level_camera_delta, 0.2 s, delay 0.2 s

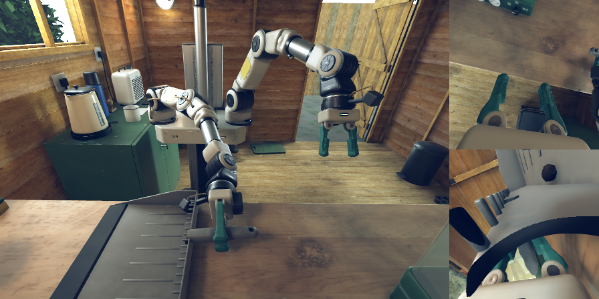R -2 328 253, 1 14 -99, 7 99 14, 15. L 260 229 413, 0 86 -52, -100 0 1, 50. Camera 1254, 1 49 87, 100 -1 0

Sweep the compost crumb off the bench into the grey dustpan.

R500501499500500500531 L500500500
